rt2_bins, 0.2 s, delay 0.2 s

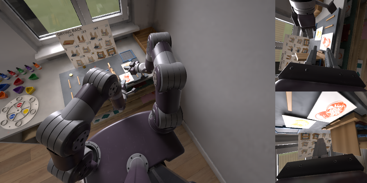R 550 -186 111, 70 51 -50, -62 78 -7, 0. L 418 -123 114, 80 -42 -44, -48 0 -88, 30. Base. Camera 0 -30 783, 42 -20 -89, -43 -90 0

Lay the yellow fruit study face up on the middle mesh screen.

0 158 120 119 88 136 173 254 163 111 120 128 128 128 174 128 128 128
